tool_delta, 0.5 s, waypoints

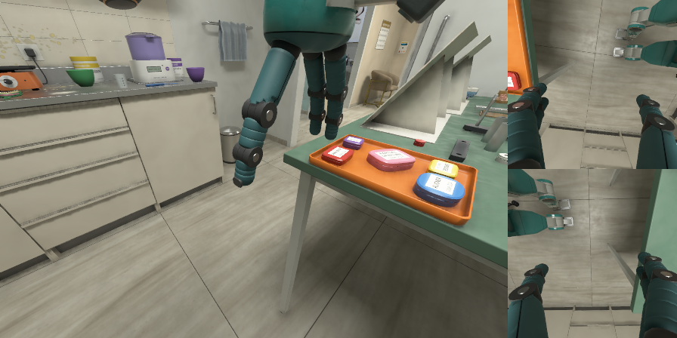R 282 85 -51, 0 100 0, 73 0 69, 126, tips 0 -75 145, 12 74 147, -12 74 147. L 44 82 188, -1 100 3, -69 2 -72, 126, tips 0 75 146, 12 -74 147, -12 -74 147. Base. Head 46 32. Camera 201, 0 52 85, 100 0 0

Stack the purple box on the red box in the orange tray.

R499500500500500500500i500500500m500500500 L501500500t500500500i500500500m500500500 B514526500 E499500
